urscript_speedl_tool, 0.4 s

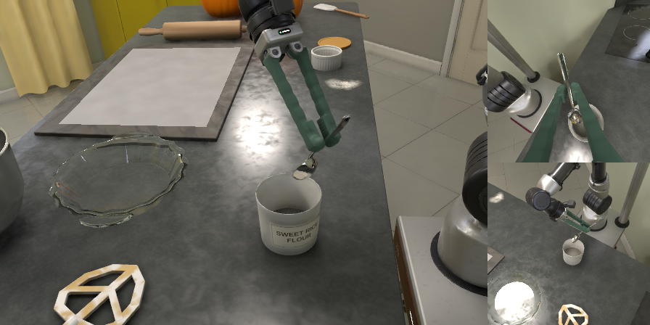R 83 308 496, 33 68 -66, -89 0 -45, 7. Camera 520, -4 57 82, 100 7 0

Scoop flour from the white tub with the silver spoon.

speedl(in_tool([0.008, 0.012, 0.008, -0.02, 0.06, 0.04]), a=5)
rq_move(255)
